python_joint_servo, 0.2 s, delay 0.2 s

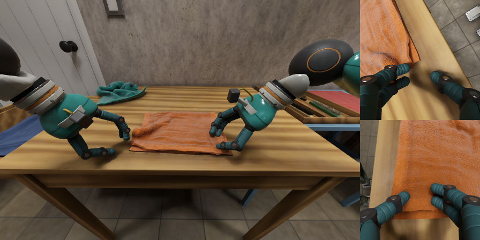R joints 41 47 -40 103 74 -67 43, 447 -109 826, 12 53 -84, 99 0 14, 32, tips 0 -25 145, 12 24 147, -12 24 146. L joints 34 54 -35 116 64 -71 16, 421 166 834, 23 -40 -89, -76 49 -42, 31, tips 0 25 145, 12 -23 146, -12 -24 146. Torso joints 485. Base. Head 0 34. Camera 196 0 1060, 83 0 -57, 0 -100 0
right.servo_j([0.715, 0.822, -0.696, 1.797, 1.291, -1.176, 0.759])
right.gripper.move(0.032)
right.move_thumb(0.000, -0.025, 0.145)
right.move_index(0.012, 0.024, 0.147)
right.move_middle(-0.012, 0.024, 0.146)
left.servo_j([0.588, 0.951, -0.618, 2.027, 1.113, -1.231, 0.282])
left.gripper.move(0.031)
left.move_thumb(0.000, 0.025, 0.145)
left.move_index(0.012, -0.023, 0.146)
left.move_middle(-0.012, -0.024, 0.146)
torso.move(0.485)
base.move(0.000, 0.000, 0.000)
head.move(0.000, 0.601)

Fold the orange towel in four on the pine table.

right.servo_j([0.715, 0.822, -0.696, 1.796, 1.290, -1.176, 0.758])
right.move_thumb(0.000, -0.025, 0.146)
right.move_index(0.012, 0.024, 0.146)
right.move_middle(-0.012, 0.025, 0.146)
left.servo_j([0.600, 0.950, -0.617, 2.016, 1.126, -1.245, 0.288])
left.move_middle(-0.012, -0.023, 0.146)
